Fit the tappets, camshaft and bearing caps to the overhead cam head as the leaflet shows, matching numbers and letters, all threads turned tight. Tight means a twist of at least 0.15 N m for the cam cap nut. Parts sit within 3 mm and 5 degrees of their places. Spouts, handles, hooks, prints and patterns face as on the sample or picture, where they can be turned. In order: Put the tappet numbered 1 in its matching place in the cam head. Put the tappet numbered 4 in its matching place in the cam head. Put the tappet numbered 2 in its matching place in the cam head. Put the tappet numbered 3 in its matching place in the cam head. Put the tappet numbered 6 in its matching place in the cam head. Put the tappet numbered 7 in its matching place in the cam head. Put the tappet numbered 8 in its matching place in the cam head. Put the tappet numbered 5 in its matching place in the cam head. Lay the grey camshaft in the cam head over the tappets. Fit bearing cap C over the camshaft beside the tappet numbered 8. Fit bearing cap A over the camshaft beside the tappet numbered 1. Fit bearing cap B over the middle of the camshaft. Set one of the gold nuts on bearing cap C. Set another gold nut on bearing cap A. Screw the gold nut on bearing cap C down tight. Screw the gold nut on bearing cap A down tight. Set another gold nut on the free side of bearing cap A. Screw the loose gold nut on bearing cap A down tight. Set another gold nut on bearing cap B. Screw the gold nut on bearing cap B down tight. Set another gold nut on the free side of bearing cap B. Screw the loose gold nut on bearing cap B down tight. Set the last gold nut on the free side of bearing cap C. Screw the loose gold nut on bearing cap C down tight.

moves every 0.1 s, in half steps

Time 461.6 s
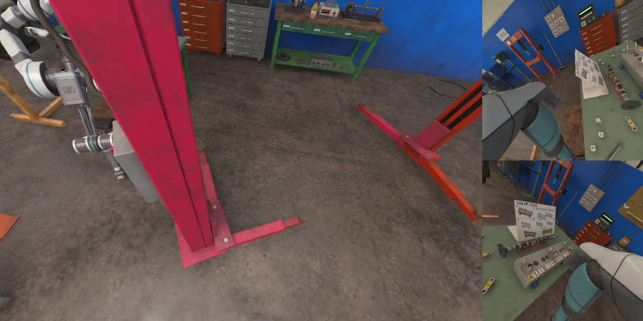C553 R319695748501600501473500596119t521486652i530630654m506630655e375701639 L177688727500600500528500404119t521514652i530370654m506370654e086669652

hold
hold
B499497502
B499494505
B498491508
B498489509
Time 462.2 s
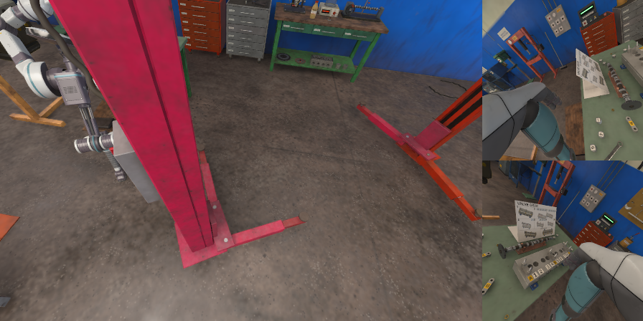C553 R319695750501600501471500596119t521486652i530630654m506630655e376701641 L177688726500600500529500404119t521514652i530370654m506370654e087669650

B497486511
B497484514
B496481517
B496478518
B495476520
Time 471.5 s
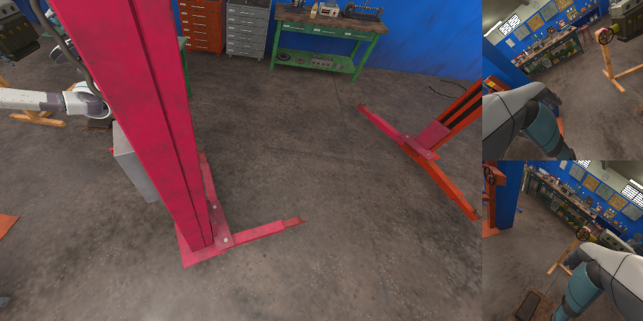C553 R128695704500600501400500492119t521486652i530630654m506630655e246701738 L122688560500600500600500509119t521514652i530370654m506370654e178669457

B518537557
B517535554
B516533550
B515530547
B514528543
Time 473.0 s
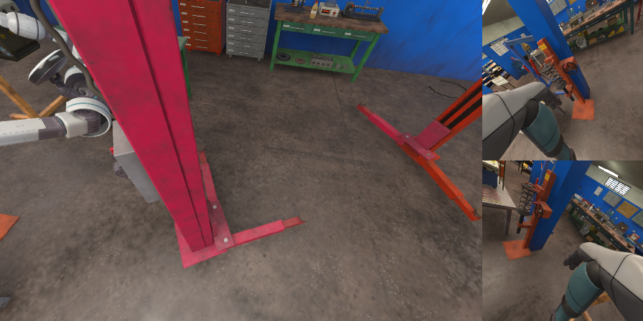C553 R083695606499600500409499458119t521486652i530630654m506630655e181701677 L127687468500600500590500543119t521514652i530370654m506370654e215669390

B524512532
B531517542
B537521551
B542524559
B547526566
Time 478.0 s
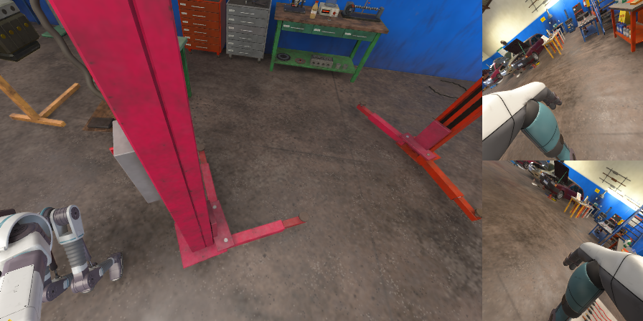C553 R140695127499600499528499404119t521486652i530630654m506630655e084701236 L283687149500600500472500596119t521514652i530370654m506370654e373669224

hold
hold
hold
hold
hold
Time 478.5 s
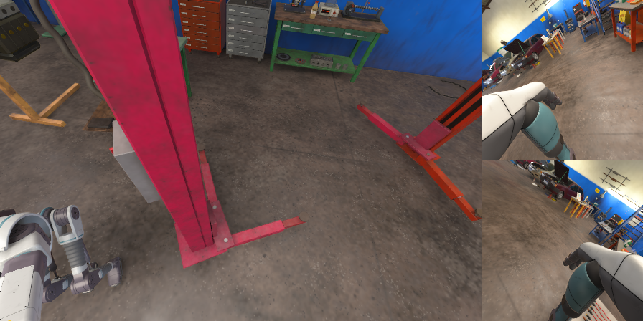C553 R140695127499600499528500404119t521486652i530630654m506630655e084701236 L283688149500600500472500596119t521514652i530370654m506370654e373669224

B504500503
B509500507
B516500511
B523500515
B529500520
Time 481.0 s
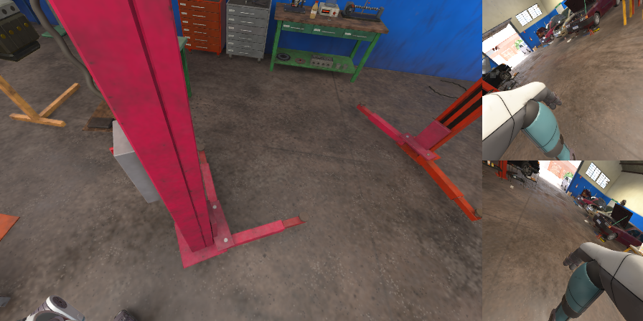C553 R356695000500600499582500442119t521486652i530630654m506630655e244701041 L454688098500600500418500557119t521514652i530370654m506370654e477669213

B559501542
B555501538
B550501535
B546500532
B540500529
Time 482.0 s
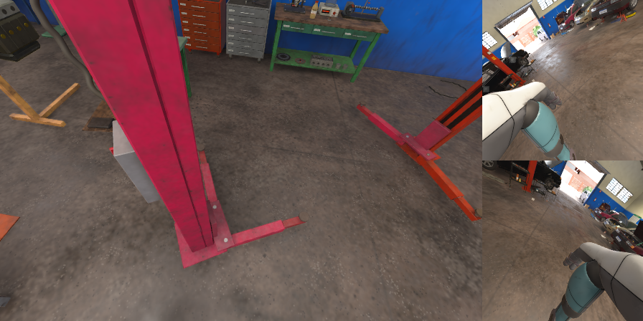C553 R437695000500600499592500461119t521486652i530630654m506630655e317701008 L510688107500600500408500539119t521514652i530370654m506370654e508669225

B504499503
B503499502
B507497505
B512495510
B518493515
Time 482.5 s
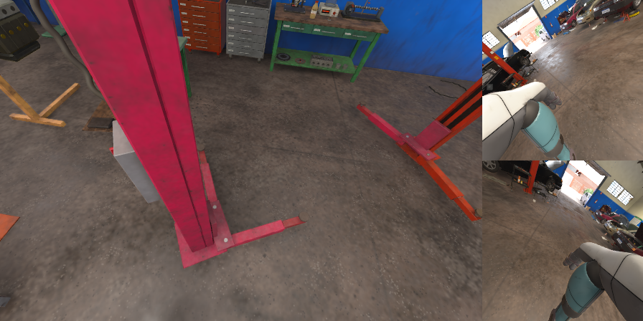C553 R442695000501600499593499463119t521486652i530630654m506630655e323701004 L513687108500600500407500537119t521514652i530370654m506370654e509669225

B523491518
B528489522
B532487526
B536485530
B540483533
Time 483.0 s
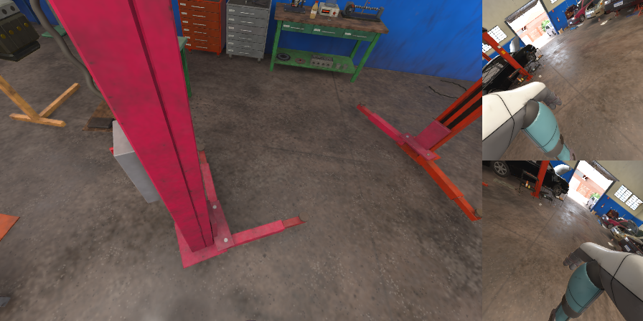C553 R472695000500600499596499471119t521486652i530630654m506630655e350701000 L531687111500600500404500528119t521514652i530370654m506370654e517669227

B545482536
B549481539
B553480542
B556479545
B559478547
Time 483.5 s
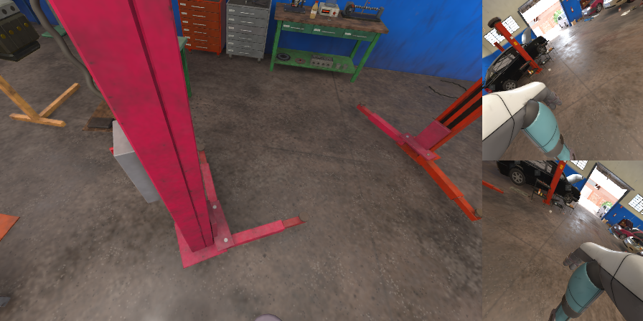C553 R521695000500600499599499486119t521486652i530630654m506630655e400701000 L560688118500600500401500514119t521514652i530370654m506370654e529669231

B561477550
B564476552
B566475553
B568475554
B569474556
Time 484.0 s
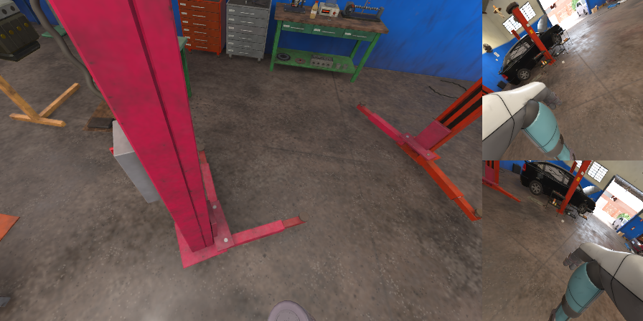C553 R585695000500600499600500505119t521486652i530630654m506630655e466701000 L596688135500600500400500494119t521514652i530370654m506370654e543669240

B570474557
B570474557
B571474556
B571474556
B570474556
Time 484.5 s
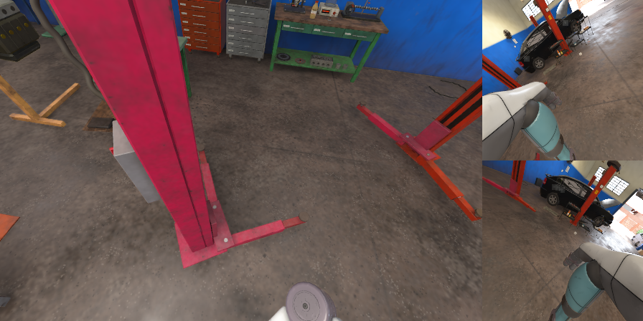C553 R650695017500600499597500526119t521486652i530630654m506630655e540701000 L631688160500600500404500474119t521514652i530370654m506370654e557669252

B569474556
B568475555
B566475553
B563476551
B561477549
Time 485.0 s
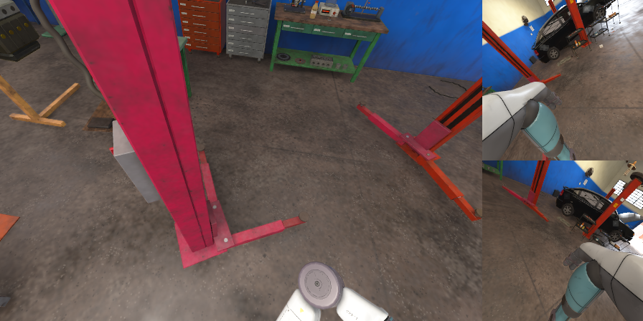C553 R706695055500600499589500545119t521486652i530630654m506630655e609701000 L658688191500600500411500455119t521514652i530370654m506370654e567669266

B559478547
B556479545
B552480543
B548481539
B544482536
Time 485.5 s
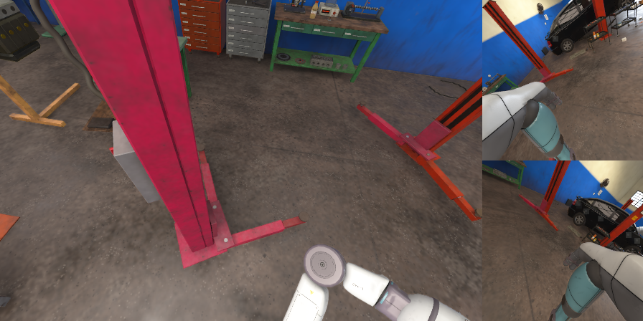C553 R745695094501600499581500559119t521486652i530630654m506630655e661701003 L675688220500600500420500441119t521514652i530370654m506370654e573669279

B540484532
B536486529
B532487526
B527489522
B522491518
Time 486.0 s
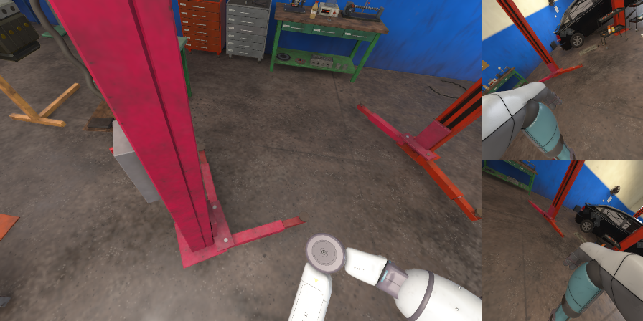C553 R766695121501600499574500567119t521486652i530630654m506630655e693701023 L683688240500600500426500432119t521514652i530370654m506370654e576669287

B516493513
B511495510
B507497506
hold
hold
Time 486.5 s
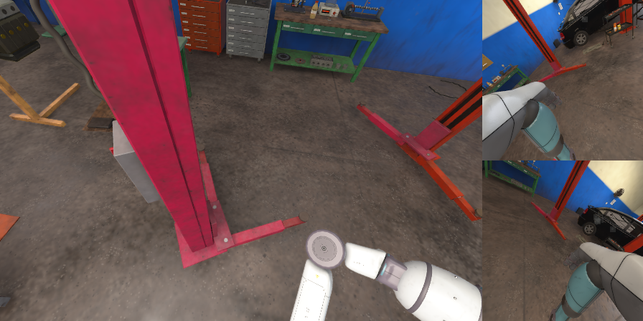C553 R772695130501600500572500569119t521486652i530630654m506630655e702701029 L685688246500600500428500430119t521514652i530370654m506370654e576669290

hold
hold
hold
hold
hold
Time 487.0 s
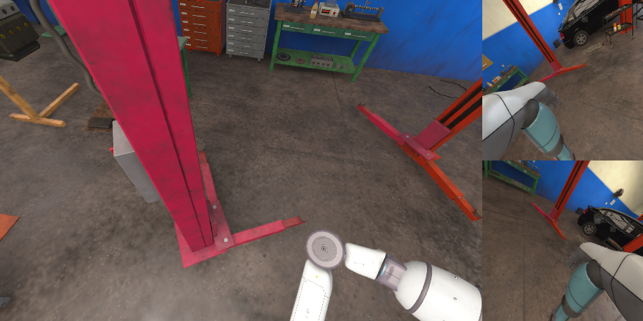C553 R771695130501600500572500569119t521486652i530630654m506630655e702701029 L685688245500600500428500430119t521514652i530370654m506370654e576669290

B503499501
B506499502
B510498503
B514497503
B518496505
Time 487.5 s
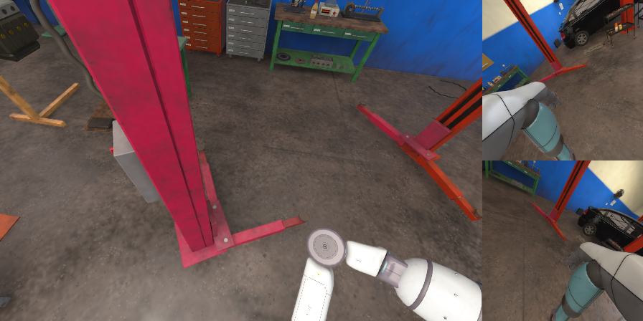C553 R774695133501600500571499570119t521486652i530630654m506630655e706701032 L687688248500600500429500430119t521514652i530370654m506370654e578669292

B522495506
B525494507
B529494507
B532493509
B536493510
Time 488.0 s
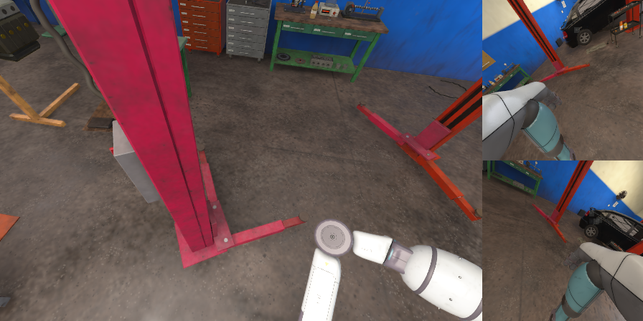C553 R787695147501600500570499572119t521486652i530630654m506630655e721701044 L697688259500600500431500428119t521514652i530370654m506370654e586669300

B539492511
B542491511
B545490512
B548490513
B551489514
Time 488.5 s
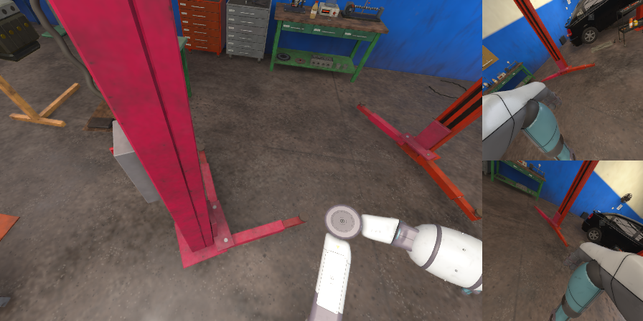C553 R806695169501600500566499575119t521486652i530630654m506630655e744701064 L711688278500600500434500425119t521514652i530370654m506370654e599669314

B554489514
B557488515
B559488516
B561487517
B563487517
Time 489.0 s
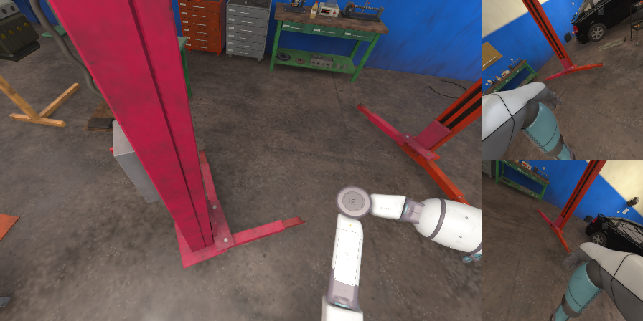C553 R829695201501600500562500579119t521486652i530630654m506630655e774701092 L728688304500600500439500421119t521514652i530370654m506370654e615669333

B566486518
B568486518
B569486519
B570486519
B572485519
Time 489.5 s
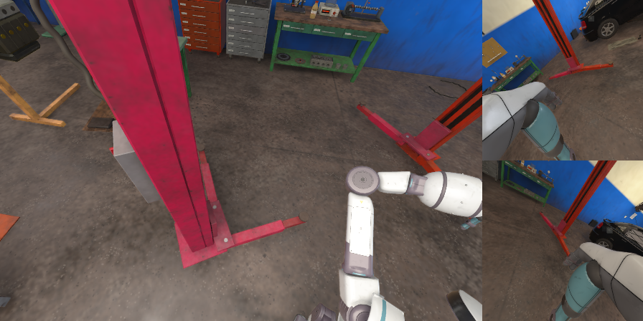C553 R855695240501600500556500583119t521486652i530630654m506630655e807701127 L747688335500600500444500417119t521514652i530370654m506370654e632669357

B573485519
B574485520
B575485521
B575485521
B576485520
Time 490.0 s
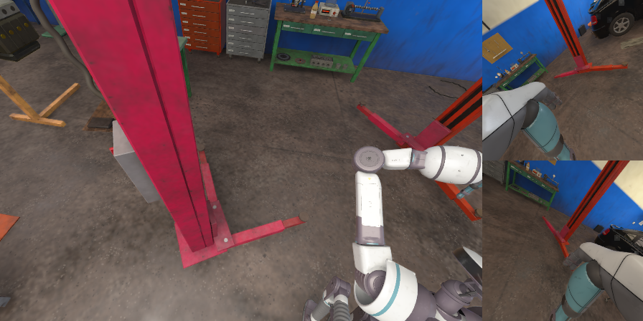C553 R880695284501600500550500587119t521486652i530630654m506630655e841701168 L765688371500600500451500413119t521514652i530370654m506370654e648669384

B576484520
B576484520
B575484521
B575485520
B575485520
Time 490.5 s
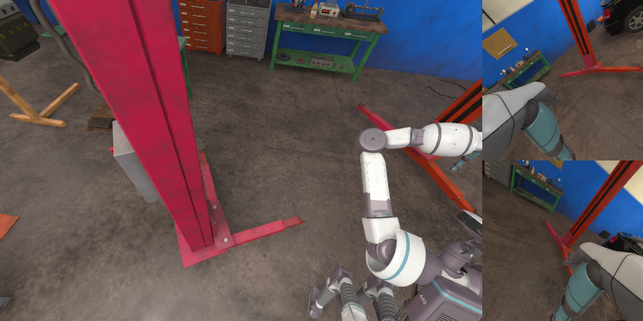C553 R902695331501600500543500590119t521486652i530630654m506630655e872701212 L781688409500600500457500410119t521514652i530370654m506370654e663669413

B574485520
B573485520
B571485519
B570486519
B569486519
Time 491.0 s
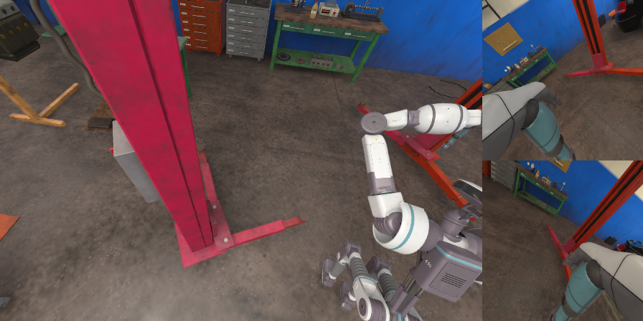C553 R920695377501600500537500593119t521486652i530630654m506630655e898701257 L793688447500600500464500407119t521514652i530370654m506370654e676669442

B567486518
B565487518
B563487517
B561487516
B559488516
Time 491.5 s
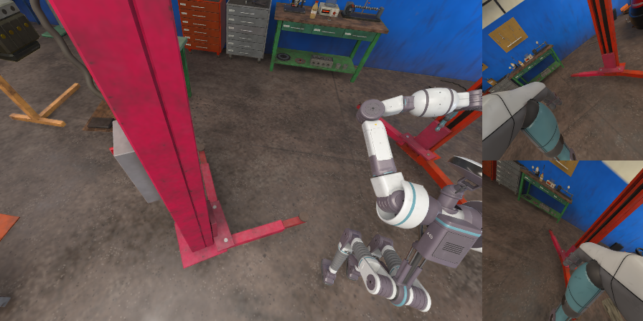C553 R933695420501600500530500595119t521486652i530630654m506630655e919701298 L802688481500600500470500405119t521514652i530370654m506370654e685669468

B556489515
B553489514
B551489514
B548490513
B545490512
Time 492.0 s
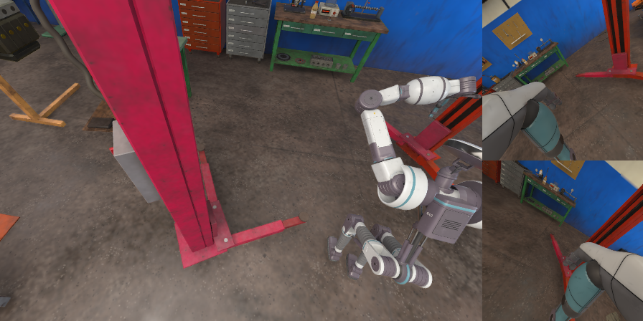C553 R941695455501600500525500597119t521486652i530630654m506630655e934701333 L807688509500600500475500403119t521514652i530370654m506370654e691669490

B541491511
B538492511
B535493510
B532493509
B528494507
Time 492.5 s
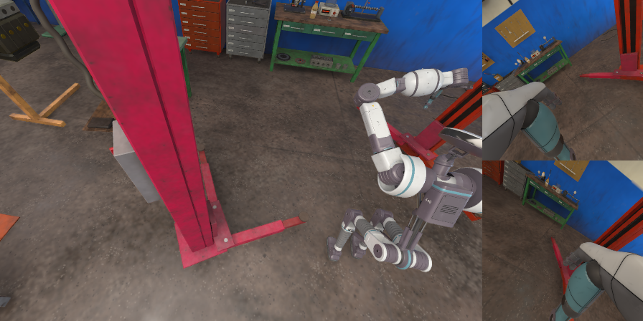C553 R945695481501600500521500598119t521486652i530630654m506630655e943701358 L809688529500600500479500402119t521514652i530370654m506370654e694669506

B524495506
B521495505
B517496505
B513497504
B509498503
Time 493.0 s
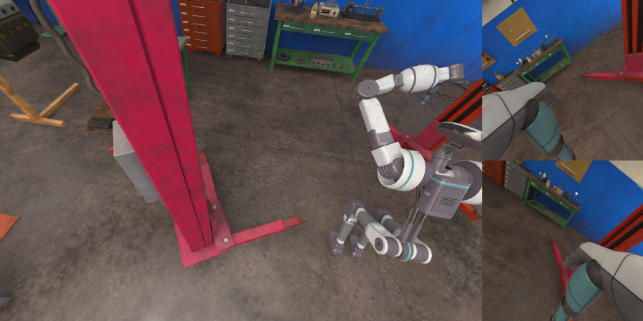C553 R948695494501600500520500598119t521486652i530630654m506630655e948701371 L811688540500600500481500402119t521514652i530370654m506370654e696669514

B506499501
hold
B503500501
B506499504
B511499506
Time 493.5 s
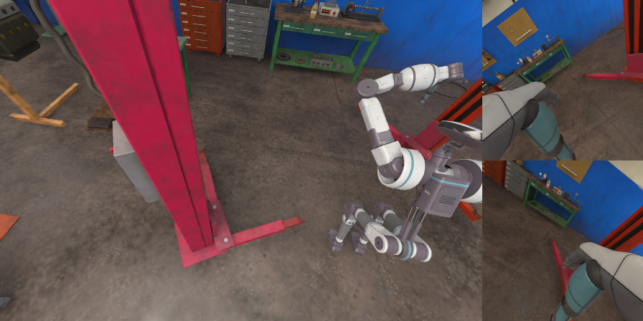C553 R947695497501600501519499598119t521486652i530630654m506630655e949701375 L810687542500600500482500402119t521514652i530370654m506370654e696669516

B516500507
B520500509
B524500511
B528499514
B532499515
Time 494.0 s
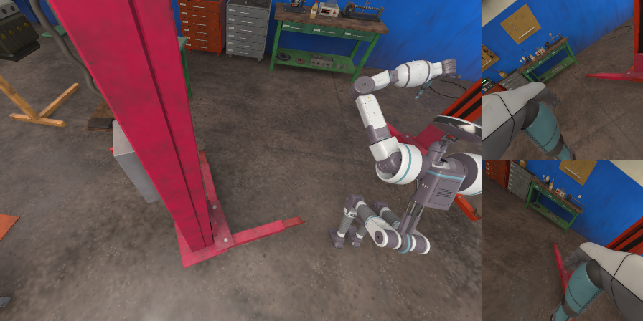C553 R945695514501600501515499599119t521486652i530630654m506630655e951701392 L806687554500600500485500401119t521514652i530370654m506370654e693669524

B536499517
B540500519
B543500521
B547500522
B550500524
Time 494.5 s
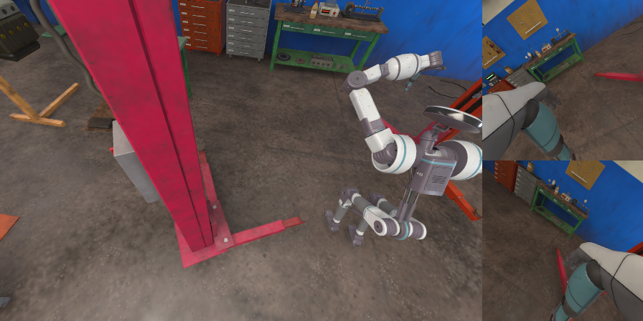C553 R939695548501600500508499600119t521486652i530630654m506630655e953701427 L797688578500600500493500400119t521514652i530370654m506370654e687669539

B553500526
B556500527
B560499528
B562500530
B565500531
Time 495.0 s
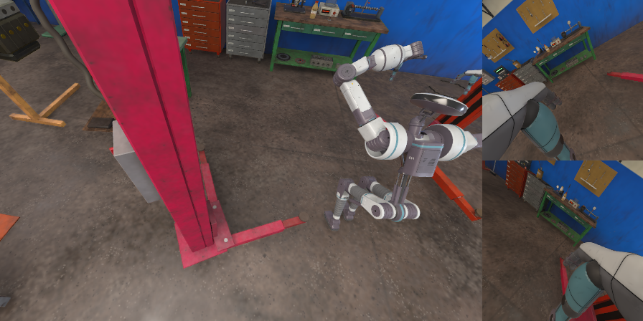C553 R926695594501600501498499600119t521486652i530630654m506630655e952701475 L782688609500600500503500400119t521514652i530370654m506370654e675669559

B567500532
B569500533
B570500534
B572500535
B574500535
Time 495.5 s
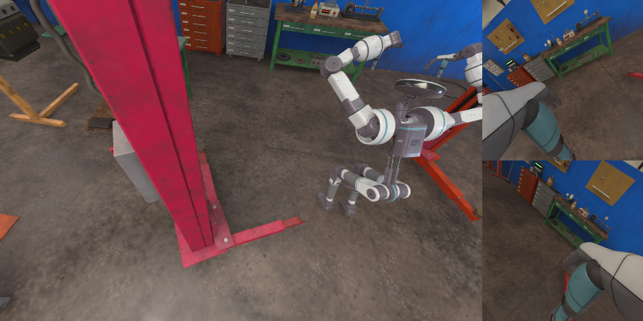C553 R903695648501600501485500599119t521486652i530630654m506630655e944701533 L759688645500600500515500401119t521514652i530370654m506370654e659669583

B575501536
B576501536
B576500537
B577500537
B577500537
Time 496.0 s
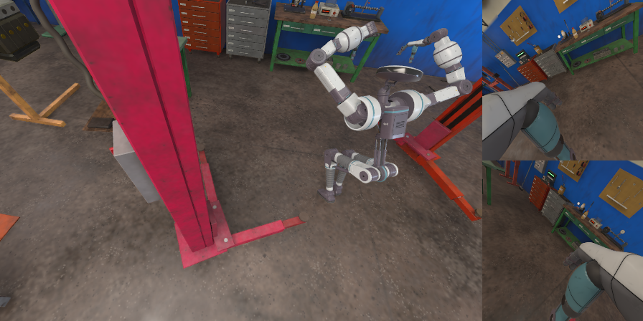C553 R871695704501600501472500596119t521486652i530630654m506630655e927701596 L728688681500600500529500404119t521514652i530370654m506370654e638669605

B577501536
B576501537
B576501537
B575500536
B574500535
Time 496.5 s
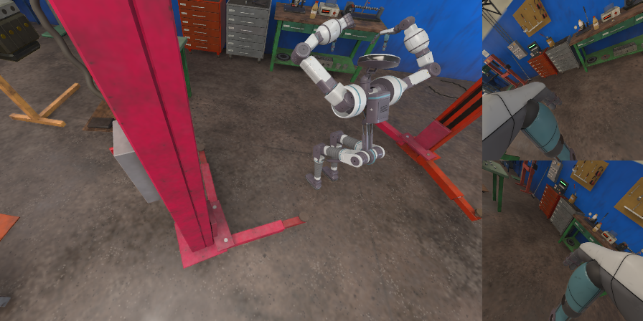C553 R831695754501600501459500591119t521486652i530630654m506630655e902701655 L693688713500600500541500409119t521514652i530370654m506370654e615669625

B572500534
B571500534
B569500533
B567500532
B565500531
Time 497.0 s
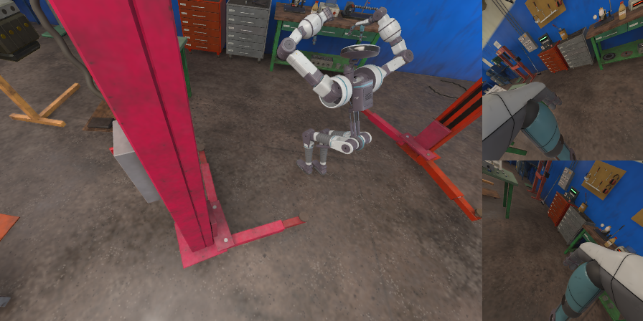C553 R789695796501600501448500585119t521486652i530630654m506630655e872701706 L657688737500600500553500415119t521514652i530370654m506370654e590669640

B563500530
B560500529
B557500528
B553500526
B550500524
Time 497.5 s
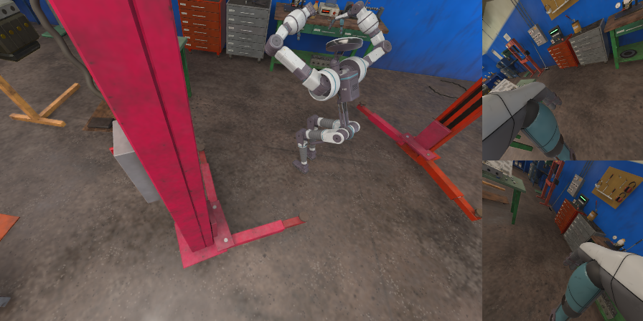C553 R750695827501600501439500579119t521486652i530630654m506630655e842701746 L625688754500600500561500421119t521514652i530370654m506370654e569669651

B547499522
B544499521
B540499519
B536500518
B533500516
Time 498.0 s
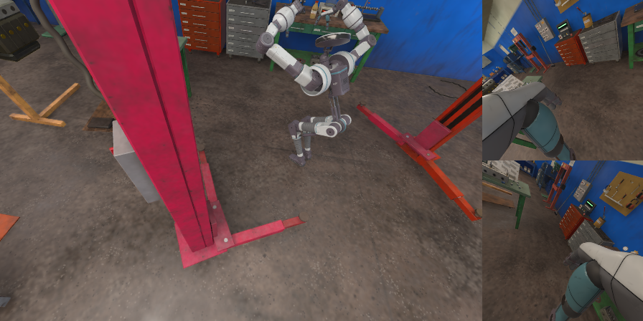C553 R720696846501600501433500574119t521486652i530630654m506630655e818701772 L601688764500600500567500426119t521514652i530370654m506370654e553669657

B529500514
B524499511
B519499509
B516500507
B512500506
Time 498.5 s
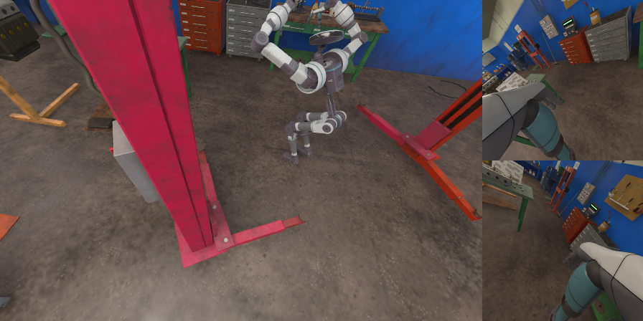C553 R703695855500600501430500572119t521486652i530630654m506630655e804701786 L588688769500600500570500429119t521514652i530370654m506370654e544669659

B507500504
hold
B502500500
B505500501
B510499503
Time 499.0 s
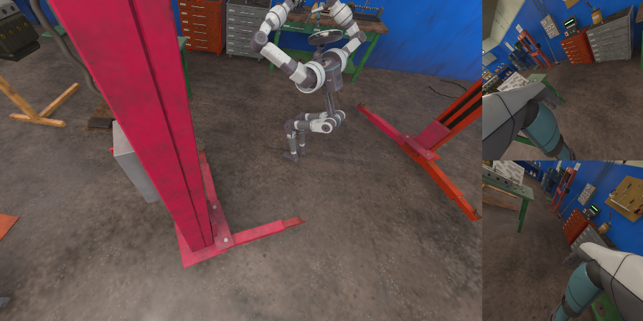C553 R700695857500600501430499571119t521486652i530630654m506630655e801701789 L585687769500600500571500429119t521514652i530370654m506370654e542669660

B515499505
B519499506
B523499507
B527499508
B530499509
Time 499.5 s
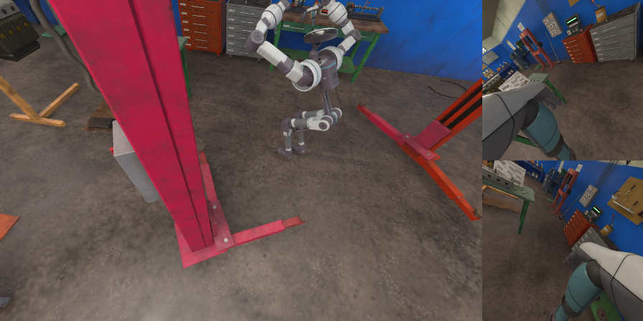C553 R688695865500600501428499569119t521486652i530630654m506630655e790701799 L575687774500600500572500431119t521514652i530370654m506370654e534669664

B534499510
B538499511
B541498512
B544498514
B548498515
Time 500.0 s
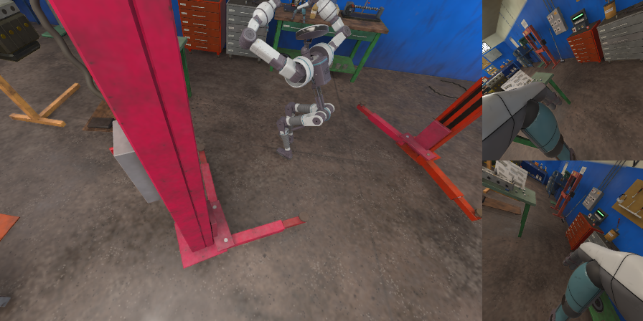C553 R664695879500600501425499566119t521486652i530630654m506630655e769701818 L555688784500600500575500434119t521514652i530370654m506370654e519669672

B552498516
B555498516
B557498517
B560498518
B562499519
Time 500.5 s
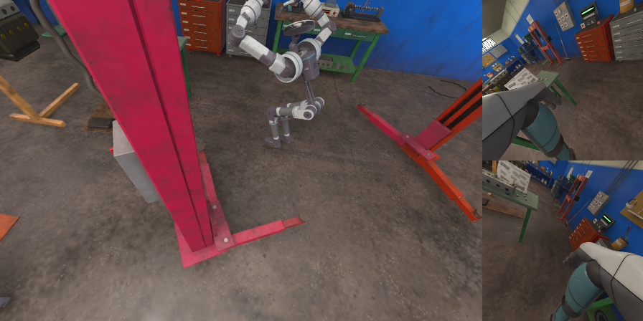C553 R629695898500600501421500561119t521486652i530630654m506630655e738701843 L526688796500600500579500439119t521514652i530370654m506370654e498669682

B565499520
B567498520
B569497521
B571498521
B572498522
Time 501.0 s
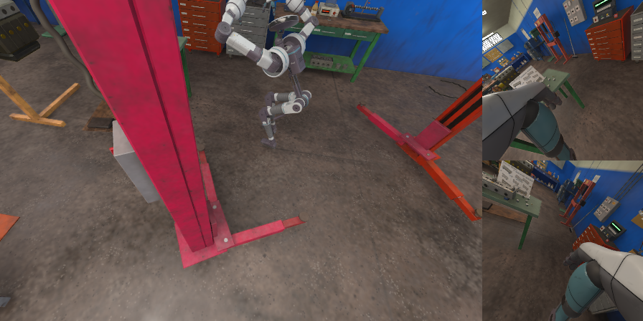C553 R584695918500600501417500555119t521486652i530630654m506630655e697701872 L490688809500600500584500445119t521514652i530370654m506370654e470669693

B574498522
B575498523
B576498523
B576498523
B577498523
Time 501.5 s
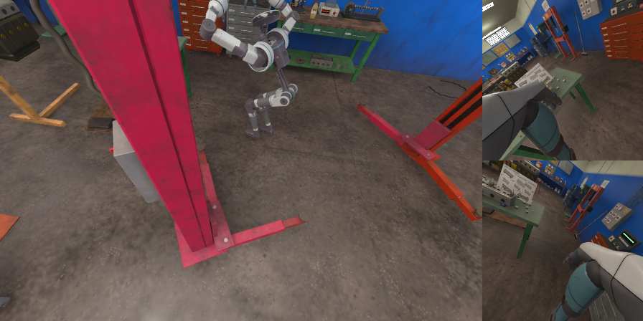C553 R533695936500600501412500548119t521486652i530630654m506630655e650701899 L449688819500600500588500453119t521514652i530370654m506370654e439669702

B577498524
B577498524
B576498523
B576498523
B576498523
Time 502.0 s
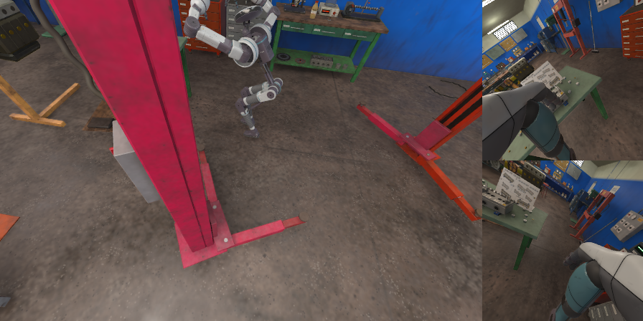C553 R480695949500600501408500540119t521486652i530630654m506630655e599701923 L405688826500600500592500460119t521514652i530370654m506370654e406669708

B575498523
B574498522
B572498522
B570498521
B569498521
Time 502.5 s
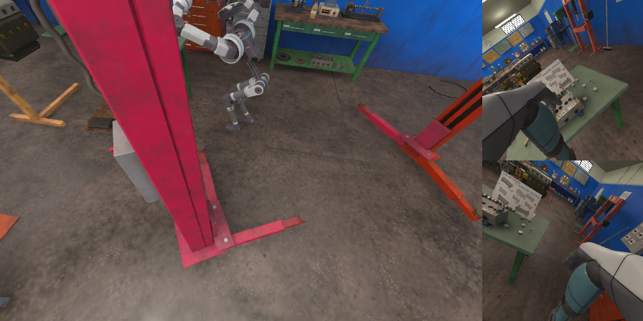C553 R427695958500600501405500532119t521486652i530630654m506630655e549701942 L364688829500600500595500468119t521514652i530370654m506370654e374669711

B567498520
B565498520
B562498519
B560498518
B557498517
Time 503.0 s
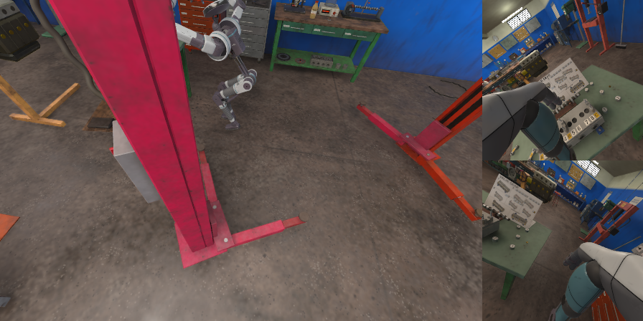C553 R382695962500600501403500525119t521486652i530630654m506630655e504701955 L328688828500600500597500475119t521514652i530370654m506370654e346669712

B554498516
B551498515
B548498515
B544498514
B541499512
